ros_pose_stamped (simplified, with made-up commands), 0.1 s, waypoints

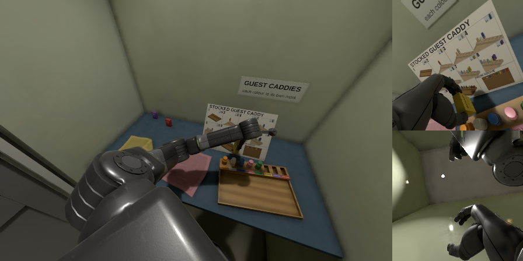R 242 -261 443, 83 -10 55, -52 23 82, 50, tips 15 14 124, 24 79 125, 6 80 125, -10 40 66, -22 39 59. L 522 261 165, 0 1 -100, -70 -71 0, 40, tips 15 -14 125, 23 -70 126, 7 -70 125, -10 -43 56, -22 -42 51. Base. Head 48 43. Camera 45 62 688, 49 55 -68, 74 -67 0
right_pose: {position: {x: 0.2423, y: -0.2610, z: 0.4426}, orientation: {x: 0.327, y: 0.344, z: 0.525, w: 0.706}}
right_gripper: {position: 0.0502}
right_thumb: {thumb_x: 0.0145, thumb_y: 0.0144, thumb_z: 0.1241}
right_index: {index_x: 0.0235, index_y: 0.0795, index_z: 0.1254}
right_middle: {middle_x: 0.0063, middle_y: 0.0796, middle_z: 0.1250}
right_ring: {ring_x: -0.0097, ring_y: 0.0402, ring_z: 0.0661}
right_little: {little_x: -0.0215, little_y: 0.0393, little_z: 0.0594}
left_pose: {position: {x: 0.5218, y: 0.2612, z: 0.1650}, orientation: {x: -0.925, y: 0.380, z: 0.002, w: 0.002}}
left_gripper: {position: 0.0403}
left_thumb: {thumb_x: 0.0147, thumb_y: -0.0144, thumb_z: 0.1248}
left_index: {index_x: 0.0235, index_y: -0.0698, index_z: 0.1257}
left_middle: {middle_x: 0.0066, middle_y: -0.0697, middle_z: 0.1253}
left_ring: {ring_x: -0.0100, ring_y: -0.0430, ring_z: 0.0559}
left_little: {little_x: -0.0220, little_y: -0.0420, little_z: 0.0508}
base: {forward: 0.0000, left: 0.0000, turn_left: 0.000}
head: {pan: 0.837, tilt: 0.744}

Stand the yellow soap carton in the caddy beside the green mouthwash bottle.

right_pose: {position: {x: 0.2425, y: -0.2615, z: 0.4425}, orientation: {x: 0.322, y: 0.344, z: 0.528, w: 0.707}}
right_thumb: {thumb_x: 0.0146, thumb_y: 0.0141, thumb_z: 0.1241}
right_index: {index_x: 0.0233, index_y: 0.0793, index_z: 0.1247}
right_middle: {middle_x: 0.0060, middle_y: 0.0796, middle_z: 0.1259}
right_ring: {ring_x: -0.0097, ring_y: 0.0402, ring_z: 0.0662}
right_little: {little_x: -0.0214, little_y: 0.0393, little_z: 0.0595}
left_pose: {position: {x: 0.5704, y: 0.1640, z: 0.1699}, orientation: {x: -0.923, y: 0.384, z: 0.000, w: 0.002}}
left_gripper: {position: 0.0260}
left_thumb: {thumb_x: 0.0156, thumb_y: -0.0240, thumb_z: 0.1239}
left_index: {index_x: 0.0227, index_y: -0.0638, index_z: 0.1246}
left_middle: {middle_x: 0.0064, middle_y: -0.0646, middle_z: 0.1245}
left_ring: {ring_x: -0.0101, ring_y: -0.0432, ring_z: 0.0558}
left_little: {little_x: -0.0216, little_y: -0.0420, little_z: 0.0507}
base: {forward: -0.0002, left: 0.0000, turn_left: 0.000}
head: {pan: 0.824, tilt: 0.744}
